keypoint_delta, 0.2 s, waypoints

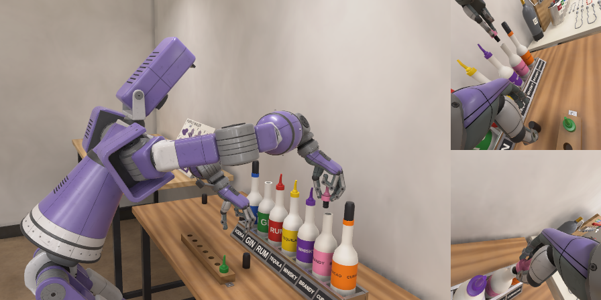R 306 391 1168, 0 100 0, 93 0 -37, 21, tips 15 27 125, 24 63 126, 5 63 125, -10 43 56. L 44 546 1278, 0 100 0, -95 0 30, 56, tips 15 -11 124, 24 -82 125, 6 -82 125, -10 -40 66. Base. Camera 703, 0 22 98, 100 -2 0

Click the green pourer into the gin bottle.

R509497497515500494487500505t503528490i497483494m501487495r500500500 L478530469501500500501500498t500500500i500500500m499500500r500500500 B500500500
